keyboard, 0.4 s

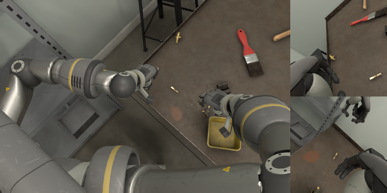R 93 757 187, 2 100 -5, -70 5 71, 44, tips 13 11 104, 20 68 105, 5 68 105, -8 34 56, -18 33 50. L -104 730 292, -1 100 0, -50 0 -86, 8, tips 15 -24 89, 15 -53 90, 5 -37 61, -8 -34 55, -18 -32 50. Camera 875, -17 94 30, 98 18 0

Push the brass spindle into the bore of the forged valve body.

R> a1 f13 w8 i1 q11 j1 L> d34 f39 w10 e8 z3 thumb 0 1 1 index -1 -4 1 middle 0 0 1 ring 0 1 0
